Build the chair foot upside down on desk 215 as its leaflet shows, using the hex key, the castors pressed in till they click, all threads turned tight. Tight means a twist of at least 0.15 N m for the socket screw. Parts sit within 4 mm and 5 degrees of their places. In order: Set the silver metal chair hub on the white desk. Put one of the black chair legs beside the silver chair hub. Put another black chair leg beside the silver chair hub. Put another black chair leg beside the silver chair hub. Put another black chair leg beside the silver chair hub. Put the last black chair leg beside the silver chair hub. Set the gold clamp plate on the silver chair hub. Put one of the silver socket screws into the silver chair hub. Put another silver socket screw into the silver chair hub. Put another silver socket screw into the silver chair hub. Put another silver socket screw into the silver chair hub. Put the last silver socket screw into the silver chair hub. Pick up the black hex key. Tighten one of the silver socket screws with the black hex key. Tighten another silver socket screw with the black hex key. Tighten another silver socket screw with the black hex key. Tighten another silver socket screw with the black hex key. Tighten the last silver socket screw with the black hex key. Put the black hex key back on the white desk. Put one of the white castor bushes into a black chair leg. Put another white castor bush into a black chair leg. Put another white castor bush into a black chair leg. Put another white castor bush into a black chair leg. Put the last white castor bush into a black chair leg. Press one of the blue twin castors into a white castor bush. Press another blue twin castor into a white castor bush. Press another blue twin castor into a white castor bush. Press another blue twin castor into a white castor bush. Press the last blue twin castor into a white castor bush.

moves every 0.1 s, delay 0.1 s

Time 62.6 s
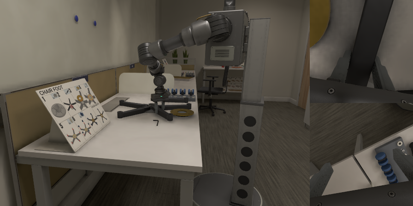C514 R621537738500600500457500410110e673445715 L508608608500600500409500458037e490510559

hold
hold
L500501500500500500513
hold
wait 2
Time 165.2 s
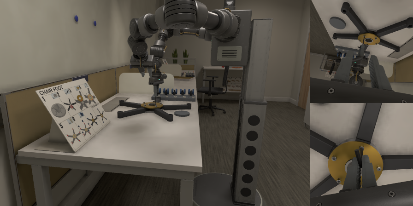C514 R503582622500600500440500420005e521468661 L490537537517571569403500524030e521473442

R500500499500526500500e501511509
R499500499500545500500
R498500499500558500500
R498500499499565500500
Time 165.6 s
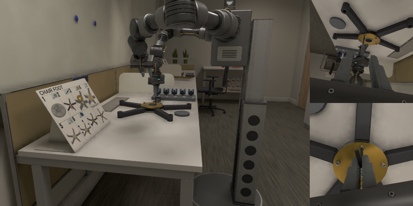C514 R503582621500600500419500441005e521471663 L490537537517571569403500524030e521473442

R498500500499566501500
R498500500499567501500
R498500500500567500500
R498500501500568500500
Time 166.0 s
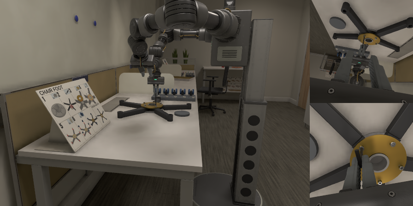C514 R502582621500600500402500522005e522477667 L490536537517571569403500524030e521473442

R498501501500567501500
R499501502500567501500e504513509
R499501502500567501500
R499501502500567501500e502511504
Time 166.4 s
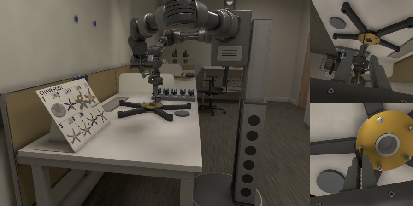C514 R501582622500600500455500589005e523483670 L490536537517571569403500524030e521473442

R500501502500568500500
R500500502500567500500e503509506
R501500502500567501500e502507504
R501500502500567501500e500498501
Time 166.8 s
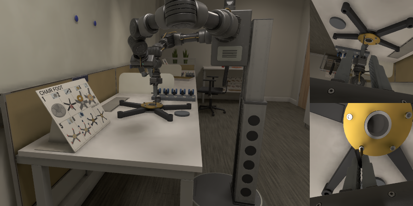C514 R501582622500600500540500592005e524488672 L490537537517571569403500524030e521473442

R501500502500568501500
R501500501500567500500e500497500
R502500501500568500500e500500500
R502500500500568500500e498495497
